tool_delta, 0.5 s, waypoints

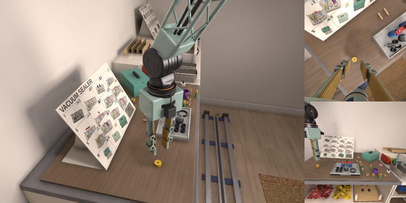R 39 556 554, 1 100 1, 84 -2 55, 44. Base. Camera 674, 1 55 84, 100 -2 0

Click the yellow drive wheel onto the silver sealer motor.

R498496578502499500500 B500500500
